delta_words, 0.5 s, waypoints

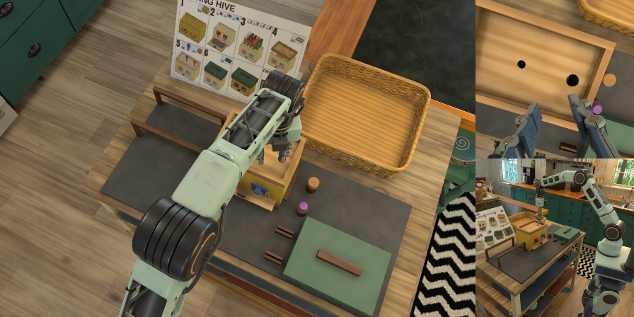R 83 903 428, 0 100 0, 99 0 13, 42. Base. Camera 1131, 0 91 42, 100 0 0

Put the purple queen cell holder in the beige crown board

R right 72 down 7 near 57 ccw 19 open 7 B500500500
